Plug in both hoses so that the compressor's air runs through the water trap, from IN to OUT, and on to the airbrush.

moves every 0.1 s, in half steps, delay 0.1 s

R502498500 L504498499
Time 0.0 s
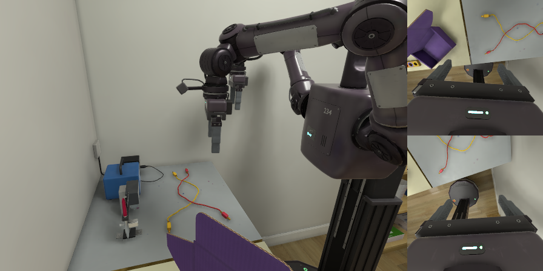C520 R533552473500600500496500600110e597484516 L507561389500600500495500600110e572487348

R502496500 L504496499
R504490497e495490497 L502490498e496492503
R504478497e496478499 L502480498e496480503
R504468497e494468499 L504468497e496470503
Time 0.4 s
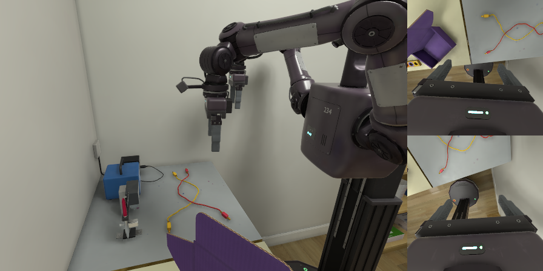C520 R533550473500600500496500600110e597483516 L507559389500600500495500600110e573486348

R502462500e495462497 L504460499e496464503
R502454500e497456494 L504454499e497460505
R504444499e498452490 L502446500e499456508
R504450497e497456494 L502450498e497458507
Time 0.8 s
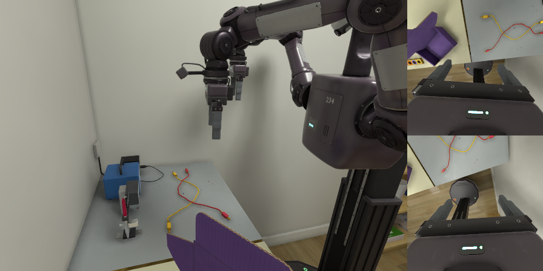C520 R533541473500600500496500600110e598475516 L507550389500600500495500600110e573478348

R504456497e495458497 L504456497e497460505
R502458498e495458497 L502458500e497460505
R502458500e495458497 L502458500e497460505
R502460500e494460499 L502460498e496462503
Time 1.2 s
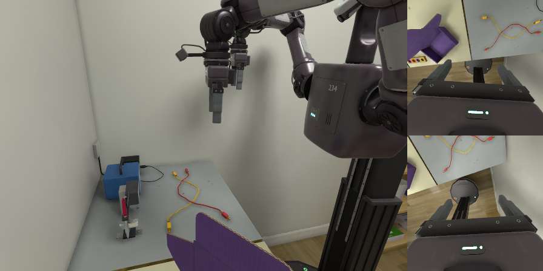C520 R533530473500600500496500600110e598465515 L507540389500600500495500600110e573469348

R504458499e495460497 L504460497e496462503
R504460497e495460497 L504460499e496462503
R504462497e494460499 L504462499e494464503
R502460498e493460497 L502460498e494462503
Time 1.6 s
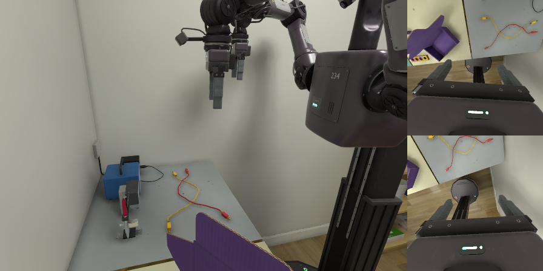C520 R533522473500600500496500600110e598456515 L507531389500600500495500600110e573460348

R502458500e495458497 L502458498e497460505
R504456499e495458497 L502456500e497460505
R504460499e496460499 L504460499e496462503
R504462497e493460497 L504462497e496462503
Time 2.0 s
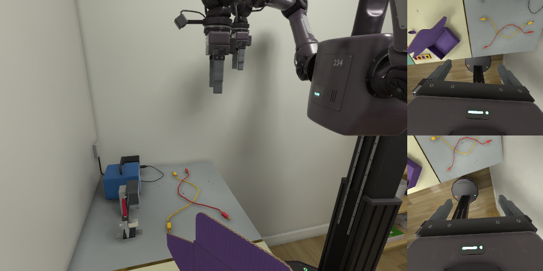C520 R533514473500600500496500600110e598447515 L507523389500600500495500600110e573451348

R504458497e495458497 L504458497e496462503
R502456498e495458495 L504456497e497462505
R502458500e495460497 L504460499e497462505
R504460499e493460497 L502462500e497462505
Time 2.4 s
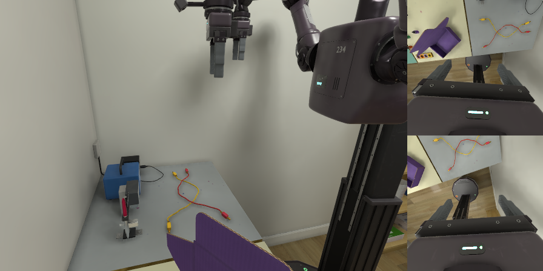C520 R533504473500600500496500600110e598438515 L507513389500600500495500600110e573442348

R504460497e494460499 L502462498e494462503
R504464497e494460499 L504462497e494464501
R504470497e492462501 L504468499e494466499
R504478499e492472501 L504478499e494474499
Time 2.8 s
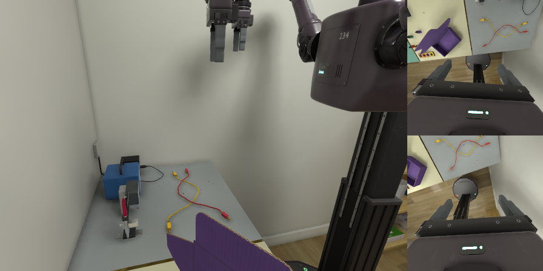C520 R533496473500600500496500600110e598429515 L507505389500600500495500600110e573433348

R502488500e492486499 L504490497e494488501
hold
hold
hold
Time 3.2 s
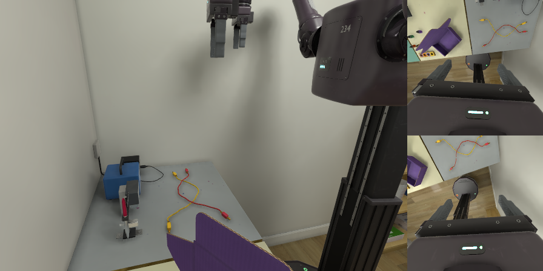C520 R533494474500600500496500600110e597426516 L507503389500600500495500600110e572429347

hold
hold
B499505500
B496517500
B493531499
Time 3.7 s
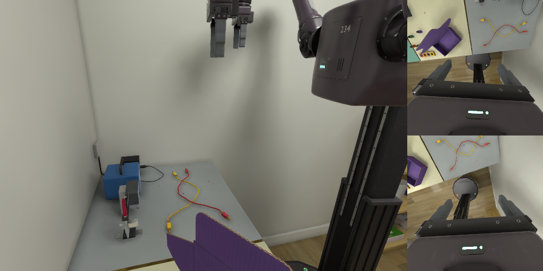C520 R533494473500600500496500600110e598426515 L507503389500600500495500600110e573429347

B492539499
B492537500
B494526501
B498511500
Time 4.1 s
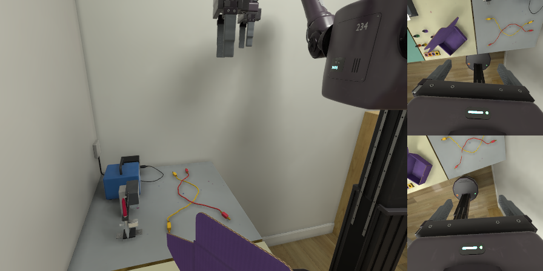C520 R538493457500600500496500600110e601425500 L511503373500600500496500600110e577429331

hold
hold
hold
hold
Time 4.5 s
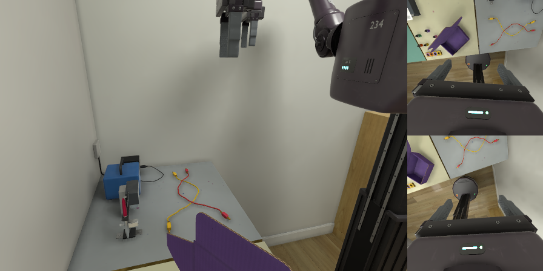C520 R538494454500600500496500600110e602426499 L512503370500600500496500600110e576429331

hold
hold
hold
hold
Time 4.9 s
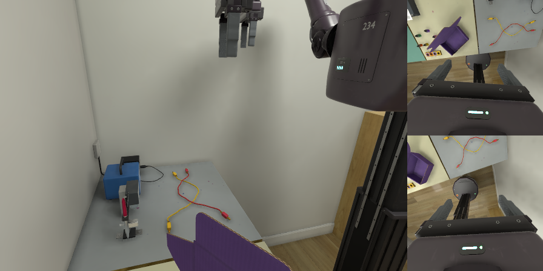C520 R538494456500600500496500600110e602425498 L512503372500600500496500600110e577429329

hold
R489510510495496507460 L500512510501502504460
R482520501492492515460 L502526502504504512460
R470530493488488526460 L505544493507504519460
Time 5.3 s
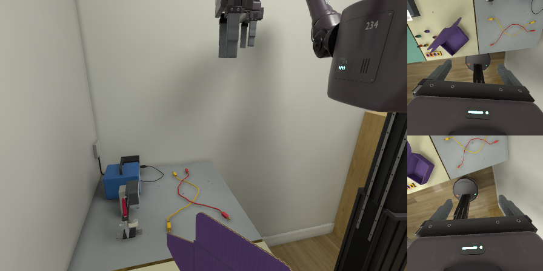C520 R537494456498600499495501600110e602427500 L511504372499600500496500600110e577430328

R457540487484484537500 L505560491510506525500
R449546484479482542460 L503568493513508528460e492554416
R443552489475480543460 L502572500515508530460e490568416
R442556491471482543473 L500574502513506530472e494570426
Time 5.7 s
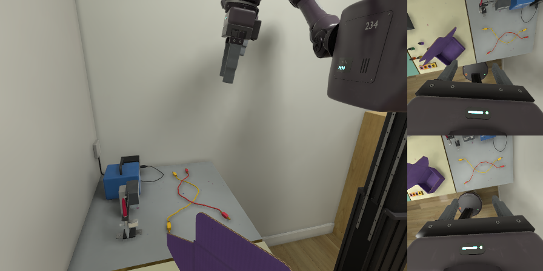C520 R528503454475596486482510598073e603439514 L512517371482598507502493600075e577438312

R446556491471484543500 L502574502513504528500
R450558492471488543500 L505572503513502526500
R452562490468490542500 L508572501511500527500
R453568488468492542500 L510572498510498525500e495566460
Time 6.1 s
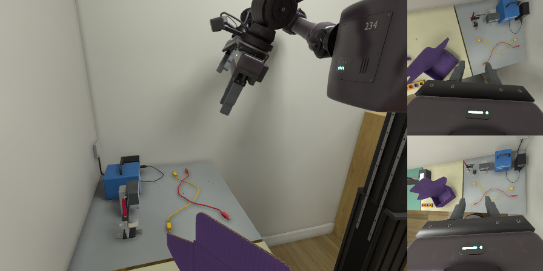C520 R515516452450577462465522591046e605466529 L511533371462591518507484598047e576451298

R453576488468496540500 L510574496510496523500e492580463
R456582489471504535500e539636491 L509576494508492523500e491578473
R460588492475512533500e534598482 L509574494506488521500e489574482
R465596498480520528500e526598473 L513572494503486518500e488578488
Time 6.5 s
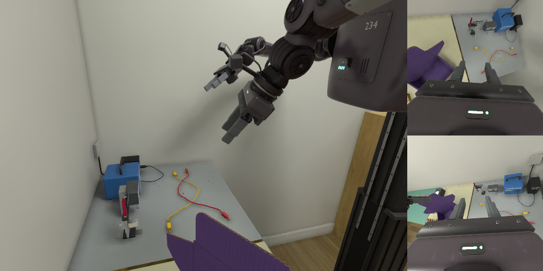C520 R504532449432549445455532583046e612502532 L513550372446581522507478597047e575467290

R472600501486528523500e523614458 L515572493501484516500e487582494
R480602499493536517500 L515574493499480516500e484584503
R486602498500542512500 L515574491496476515500e484588511
R492600499507546507500 L517572491494474511500e481590519
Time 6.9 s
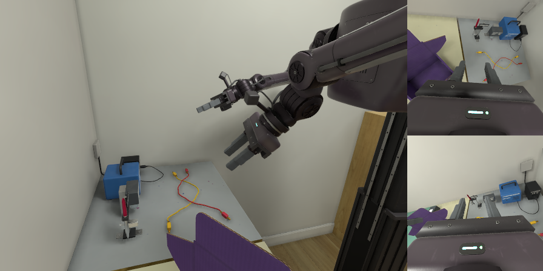C520 R496553449415530456466534588046e618525524 L516567370434573515498478598047e572485289

R500598500514548502500 L521572490491472510500e482592527
R506592501518550499500 L521572492489472510500e493600534
R511586502520550497500 L523570492487470508500e504610536
R517582503524550496500 L525568492483468507500e513608540
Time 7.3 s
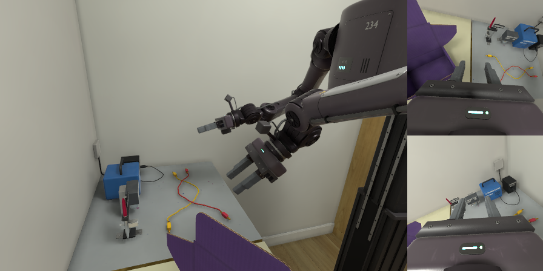C520 R495574450405529491499526596046e622548503 L519583369427568496479483596047e569506294

R521576503526548496500 L525566492483470505500e514596546
R523570502525544494500 L525560492482472503500e510578549
R523560502521538494500 L521550494482476503500e510564547
R518540501515528495500 L520536497486482502500
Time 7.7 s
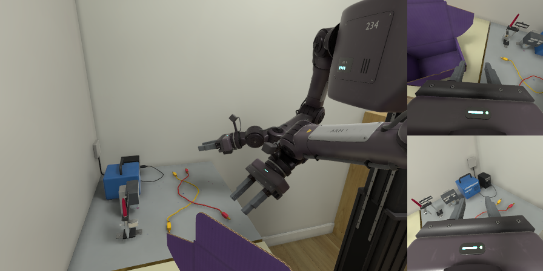C520 R499591451410531529534509594046e620561477 L524598367429563471458494590047e573527304

R514526502512518496500 L514522498492488501500
L508508501
R504502501502502500500
hold
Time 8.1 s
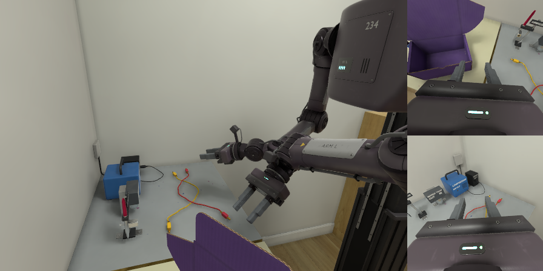C520 R501597450416530545547500588046e617563465 L527603366432560459449500586047e574534309

hold
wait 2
R502498500 L504498499
R504498499
hold
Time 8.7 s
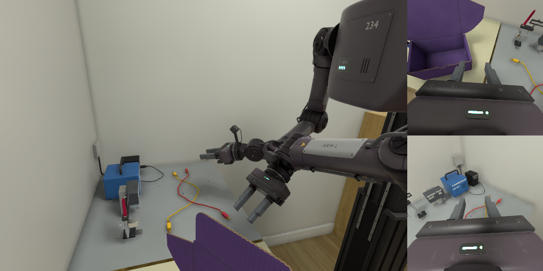C520 R501597451416530545547500588046e616563465 L527603366431560459449500586047e574534309

L502498500
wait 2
B501498501
B506492504
B513482507
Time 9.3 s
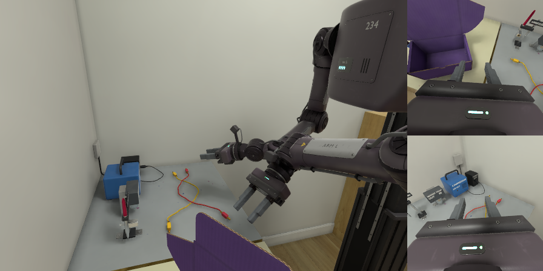C520 R502597450416530545547500588046e616563465 L527603366431560459449500586047e574533309

L499500504498500500500 B519472510
B525464513
B530458516
B533452518
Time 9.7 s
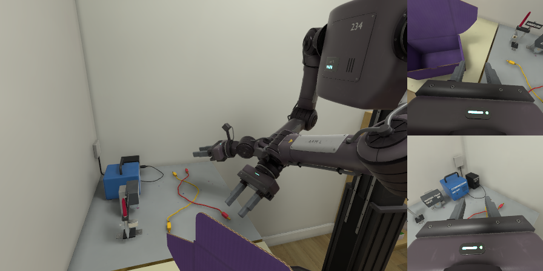C520 R492597457415530543544500590046e606563475 L520603373432560457447500585047e568534318

B535449520
B537448520
B537448520
B536449519
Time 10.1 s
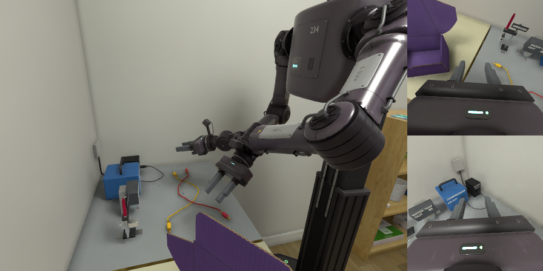C520 R472597470412530537539500592046e585563494 L505603388435560453442500581047e557533335

B534452518
B530457516
R504496498 B525463514
B520471511
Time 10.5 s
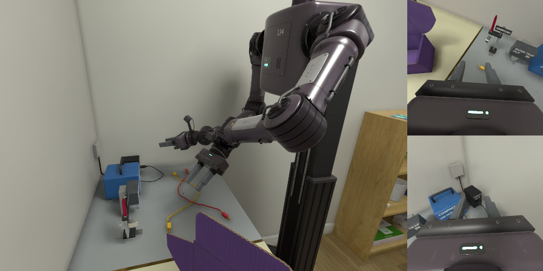C520 R452598482410530532534500594046e564563512 L489603402438560449437501578047e545533351

L506498496 B514480508
B508489505
hold
hold
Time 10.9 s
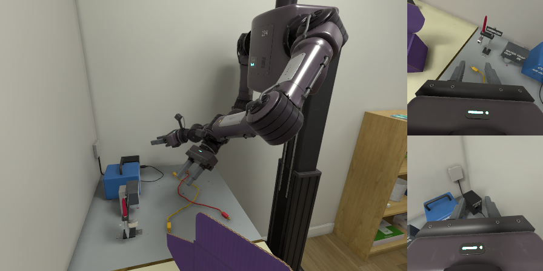C520 R443597486409530530531500595046e554563519 L482603407439560448435501576047e539533358

hold
hold
hold
hold
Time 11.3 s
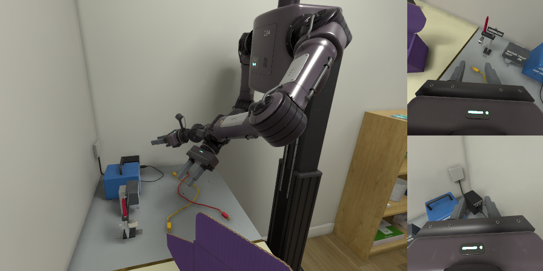C520 R444597485409530530531500595046e554563519 L483603406439560448435500576047e539534358

hold
hold
hold
hold
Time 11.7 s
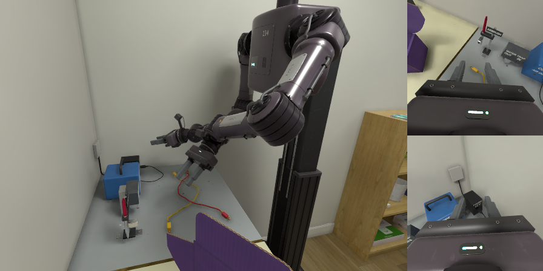C520 R443597486409530530531500595046e554563519 L482603407439560448435500576047e539534358

R506512504492504498500 L510506500502492500500
R510528508484508494500 L520516500506482498500
R518546512472512488500 L534528504510468498500
R528558516462516482500 L546536506514456498500
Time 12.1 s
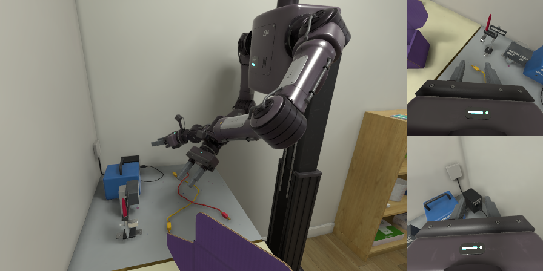C520 R444600486411534531534505594046e555563518 L485605407443562445430499572047e541536359

R538562518458518478500 L554540512516452496500
R544558516456518476500 L556542516518450496500
R548554514456518472500 L556540520520448498500
R552550514458518470500 L556540522522448498500
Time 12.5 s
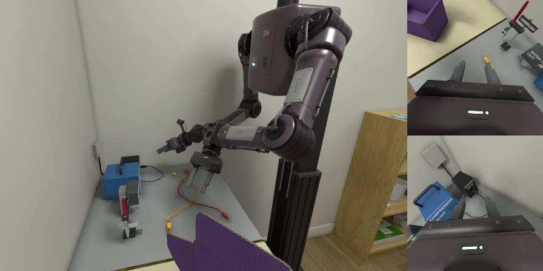C520 R451613489422556528548526584046e562563518 L495614409466570437409494542047e552548367

R558544514462520466500e536494504 L554538524522450498500
R562538514466522464500e532494496 L552538526520450498500
R564534514472524462500e522496482 L548536526520450496500
R564532514478528460500e506500474 L546534524520448496500
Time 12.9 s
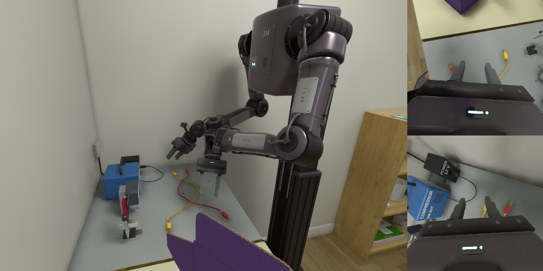C520 R464624493443580518568533565046e571561518 L507623414492581441400492502047e562556375

R558530514488534460500 L542534520518448498500
R552528516496536462500 L538534516516450498500
R538524512500536466500 L530532510514452500500
R528522512504534472500 L522528506510458500500
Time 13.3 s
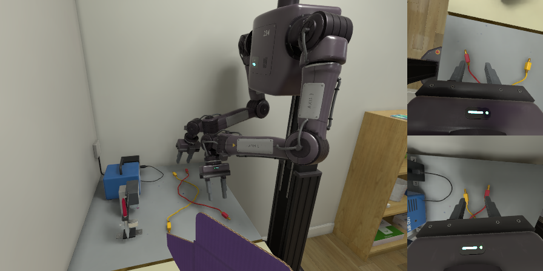C520 R476631496474595519589516543046e568562513 L516631419515588455407497463047e572560384

R516518510506528482500 L516520502506468500500
R508512508504518490500 L510512500504480502500
R504504504502508496500 L506504498502492502500
hold
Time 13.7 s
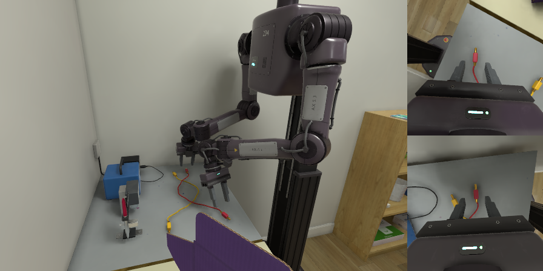C520 R480635498493597525597501524046e557563512 L519636419525590465420500440047e577562389

L502498500500500500500
hold
hold
hold
L500498502
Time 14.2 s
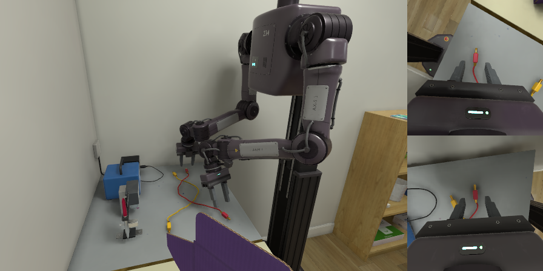C520 R480635498494597525597500523046e556563511 L520636419526590466420500440047e578562389

R502500502
hold
hold
hold
R502512498508500500485 L504512496500500500484
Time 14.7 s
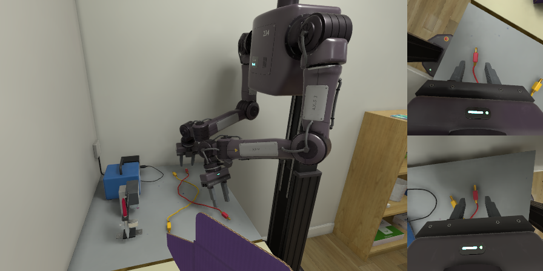C520 R480635498494597525597501523046e556563511 L519635419526590466420500440047e577562389

R502524500516500502500 L508526490
R502534504522500506500 L512534484
R502538510522500506500 L514536484
R500530510514500504500 L512530488
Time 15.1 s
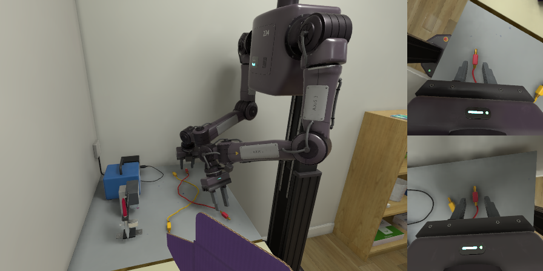C520 R480640499492593535597500523036e554563509 L521640417526590466420500440031e578562389

R500520508 L508520492
R500510506
R502504504500500500500
R502500500
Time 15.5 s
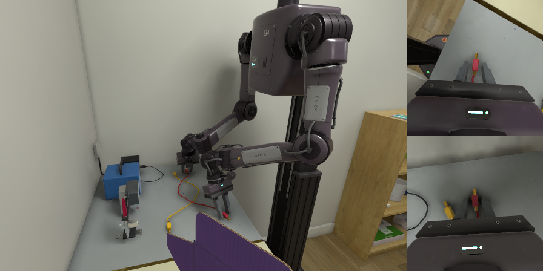C520 R480645500491591541597500523031e553563507 L522645415526590466420500440031e579562390

R502498500500500500469 L500500500500500500470
R502498500
hold
hold
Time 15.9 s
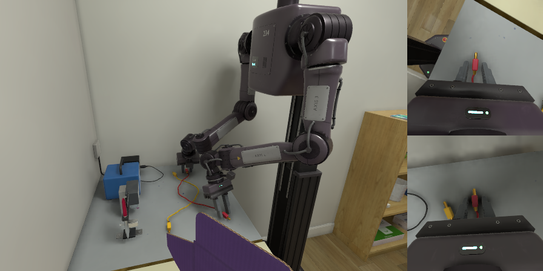C520 R480645500491591541597500523031e553563507 L522645415526590466420500440031e579562390

hold
hold
hold
hold
R500484498500494500500 L498482500500508502500
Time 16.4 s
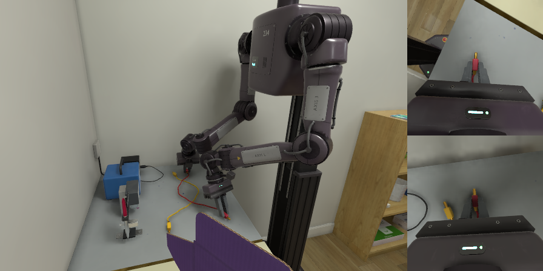C520 R480645500491591541597500523013e553563507 L522645415526590466420500440013e579562390

R496470494500484502500e500502522 L488466502500520502500
R486462482500470504500e502502530 L470458506500536502500
R476462472498458504500 L452456510498550502500
R464468462496452506500 L438462514500558506500
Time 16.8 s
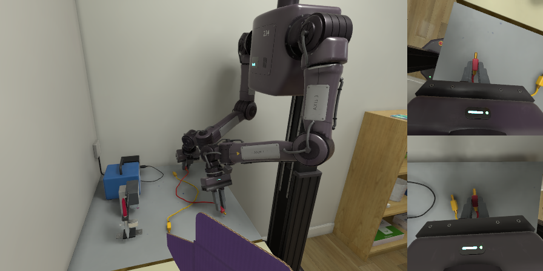C520 R478639497482591539592501539013e553563511 L517638416517591461410499457013e577561386

R458476454494452510500 L430470516502562510500
R456482448492450512500 L426478518502562512500
R456488446490450512500 L424482520502560514500
R458492446490450512500 L422486520504560516500
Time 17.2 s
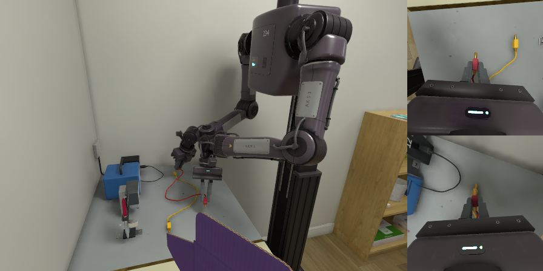C520 R469635489466590527575508566013e557563515 L503633419495591459400493497013e568559380

R460494444488450512500 L420486521506562516500
R464496444486450510500 L418486523506562516500
R464496442486448506500 L418488525506560516500
R466498444486448504500 L416490523508560514500
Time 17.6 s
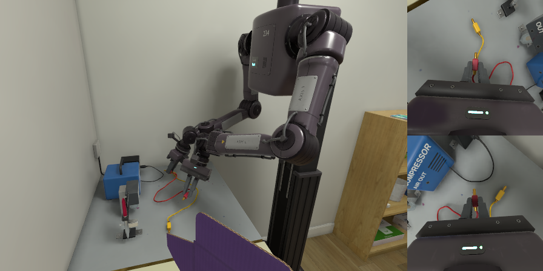C520 R459634475453588501539520590013e560563516 L483629425464589473414479547013e558554373

R466498446484450504500 L416490525508560514500e456470478
R466498448482450502500 L416492525510560514500e454468482
R466500450482452498500 L420494523512560510500e460472488
R466502458482456496500 L428496520514556508500e464476494
